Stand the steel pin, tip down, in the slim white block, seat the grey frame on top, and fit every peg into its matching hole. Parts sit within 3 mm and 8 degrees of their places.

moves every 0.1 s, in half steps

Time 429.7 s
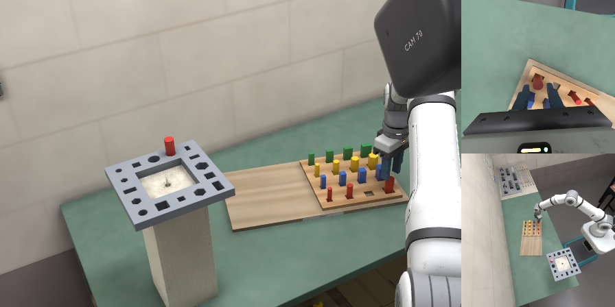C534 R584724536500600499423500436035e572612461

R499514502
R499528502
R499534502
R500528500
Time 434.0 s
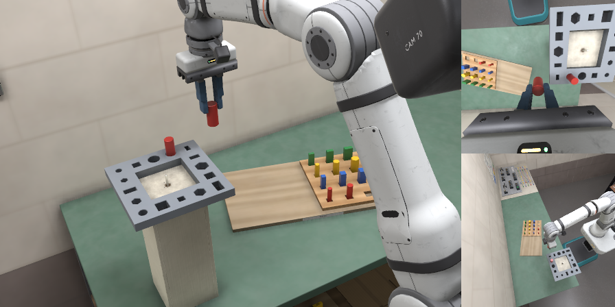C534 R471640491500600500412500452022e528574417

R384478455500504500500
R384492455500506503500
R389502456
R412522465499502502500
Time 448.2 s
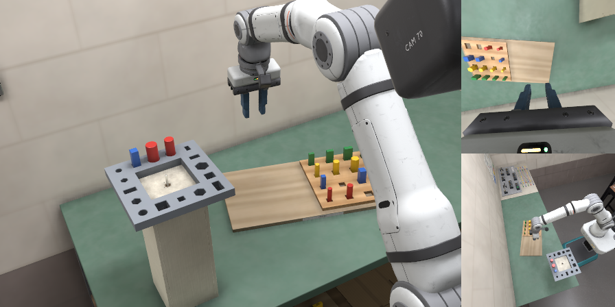C534 R498668529496599516405501469029e533584435

R584570571507508501500
R585570569509508502500
R584570571509506502500
R584568571507506501500
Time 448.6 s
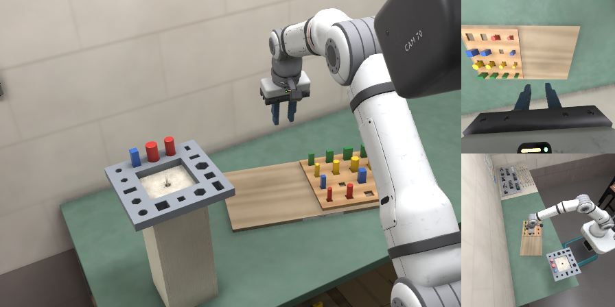C534 R516683545496598521403501474029e540592446

R584568571507506501500
R585570569509506502500
R584570568507506503500
R584570568507508503500
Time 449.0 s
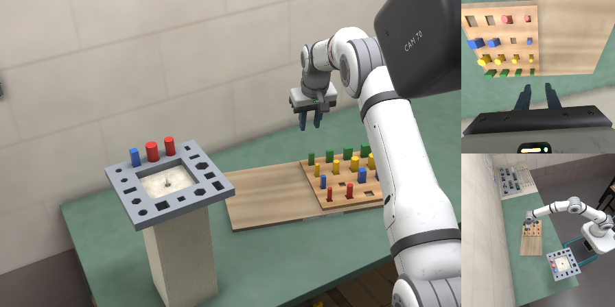C534 R535699560495596526402500479029e547605458

R583572570507508501500
R575574563507506501500
R553580546
R531580525504502501500
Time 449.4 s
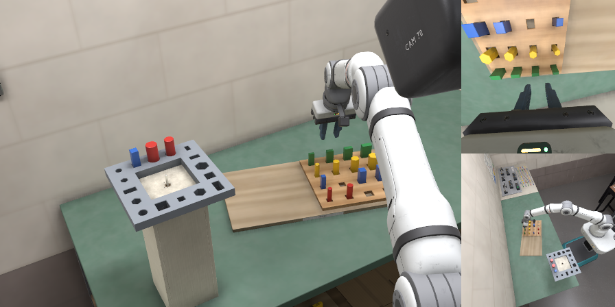C534 R549716572495596529402500483029e555623467

R511564512
R502542504
R498522499
R498506499
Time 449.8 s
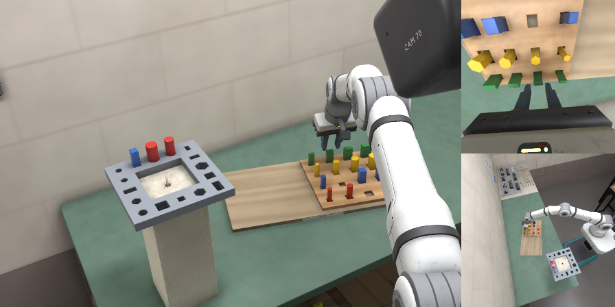C534 R549724573495595530401500483029e556630470

hold
hold
R500514500500502500500
R500528500500504500500
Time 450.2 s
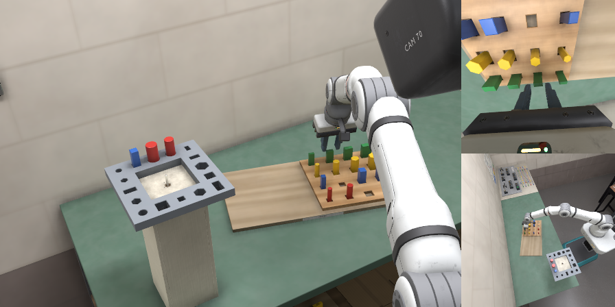C534 R549726573495595530401500484029e556631470

R500534500500504500500
R500528500500504500500
R498516499
hold
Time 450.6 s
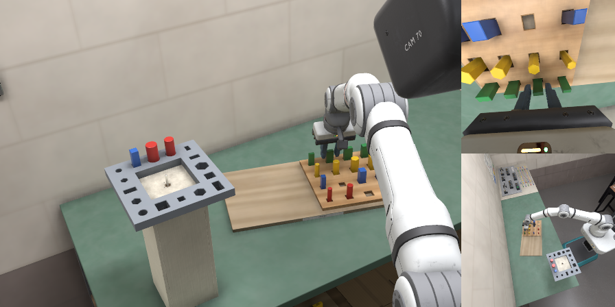C534 R549731573496595530401500486029e555634471

hold
hold
R500500500500500500482
hold
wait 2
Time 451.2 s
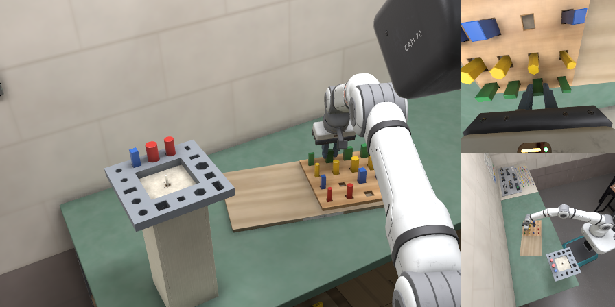C534 R549731573496595530401500486019e555635471

R501498498
hold
R500488500500500500492
R500472500
